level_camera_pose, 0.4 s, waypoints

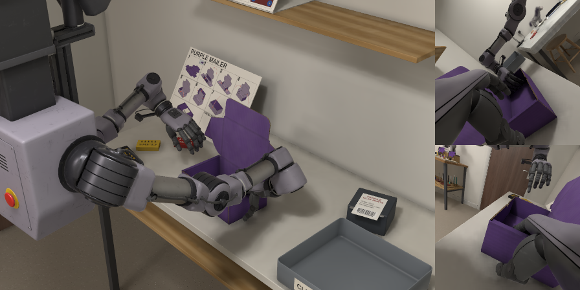R 54 1089 1480, -34 94 -5, -63 -18 76, 30, tips 16 25 124, 23 70 125, 5 70 125, -13 70 121, -35 78 109. L -120 980 1691, 35 92 -15, -60 34 72, 73, tips 15 -2 124, 24 -90 126, 5 -90 125, -15 -90 122, -37 -91 109. Base. Camera 1872, -1 50 87, 100 2 0
R514772620466594495437482576030t500500500i500500500m500500500r500500500l500500500 L470745673535592485440534572073t500500500i500500500m500500500r500500500l500500500 B500500500

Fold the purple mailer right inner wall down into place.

R515770621480598502434485574030l500498500 Ll500500501
